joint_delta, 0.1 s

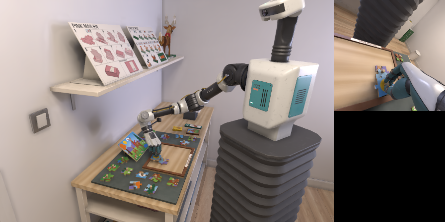R joints 1 51 76 87 -94 -110, 286 -469 62, 0 0 -100, -13 99 0, 4, tips 14 37 124, 24 56 126, 6 56 125, -10 42 59, -22 41 54. Torso joints 431. Base. Camera 764 480 742, -47 -81 -36, -87 50 1

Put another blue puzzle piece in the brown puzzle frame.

R506491489489497495496t502506498i499496498m500498499r500500500l501500501 B500500500
